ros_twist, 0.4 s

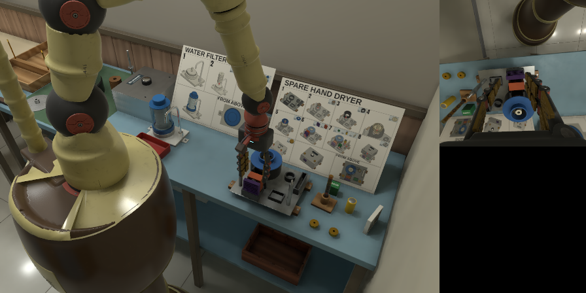R 420 -205 142, 2 -1 -100, -17 99 -1, 61. Base. Camera -236 -666 969, 55 50 -67, 66 -75 -2

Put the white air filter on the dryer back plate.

twist: {linear: {x: 0.021, y: -0.097, z: 0.042}, angular: {x: -0.02, y: -0.03, z: -0.68}}
gripper: {position: 0.080}
cmd_vel: {linear: {x: 0.000, y: 0.000}, angular: {z: 0.000}}
